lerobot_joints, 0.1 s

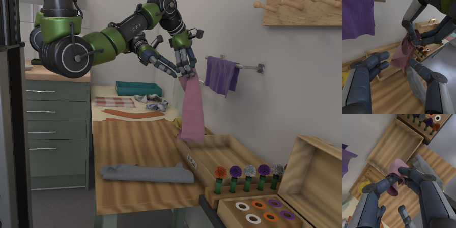R joints -33 0 123 -7 -74 158, 494 -30 337, 33 -21 -92, -69 -72 -9, 0, tips 0 -4 142, 12 7 145, -12 6 145. L joints 4 -20 120 74 -87 35, 449 54 324, 70 -56 -44, -57 -81 12, 41, tips 0 30 146, 12 -28 147, -12 -29 147. Torso joints 794. Camera 199 -919 455, 25 93 -28, 97 -23 10
{"right_j1.pos": -32.7, "right_j2.pos": -0.2, "right_j3.pos": 123.3, "right_j4.pos": -7.4, "right_j5.pos": -74.0, "right_j6.pos": 157.9, "right_grip.pos": 0, "right_thumb_x.pos": 0.0, "right_thumb_y.pos": -4.4, "right_thumb_z.pos": 141.9, "right_index_x.pos": 11.5, "right_index_y.pos": 6.9, "right_index_z.pos": 144.7, "right_middle_x.pos": -11.5, "right_middle_y.pos": 5.9, "right_middle_z.pos": 144.6, "left_j1.pos": 3.6, "left_j2.pos": -19.7, "left_j3.pos": 120.1, "left_j4.pos": 74.0, "left_j5.pos": -86.6, "left_j6.pos": 34.7, "left_grip.pos": 33, "left_thumb_x.pos": 0.0, "left_thumb_y.pos": 29.6, "left_thumb_z.pos": 145.6, "left_index_x.pos": 11.5, "left_index_y.pos": -28.4, "left_index_z.pos": 146.8, "left_middle_x.pos": -11.5, "left_middle_y.pos": -29.0, "left_middle_z.pos": 146.5, "t1.pos": 794.1}

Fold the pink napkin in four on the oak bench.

{"right_j1.pos": -32.7, "right_j2.pos": -0.2, "right_j3.pos": 123.3, "right_j4.pos": -7.3, "right_j5.pos": -74.0, "right_j6.pos": 157.8, "right_grip.pos": 0, "right_thumb_x.pos": 0.0, "right_thumb_y.pos": 4.9, "right_thumb_z.pos": 137.2, "right_index_x.pos": 11.5, "right_index_y.pos": -1.9, "right_index_z.pos": 140.7, "right_middle_x.pos": -11.5, "right_middle_y.pos": -1.7, "right_middle_z.pos": 141.6, "left_j1.pos": 2.6, "left_j2.pos": -19.6, "left_j3.pos": 118.7, "left_j4.pos": 74.1, "left_j5.pos": -87.6, "left_j6.pos": 26.9, "left_grip.pos": 32, "left_thumb_x.pos": 0.0, "left_thumb_y.pos": 29.4, "left_thumb_z.pos": 145.6, "left_index_x.pos": 11.5, "left_index_y.pos": -28.1, "left_index_z.pos": 146.9, "left_middle_x.pos": -11.5, "left_middle_y.pos": -28.0, "left_middle_z.pos": 146.5, "t1.pos": 794.1}
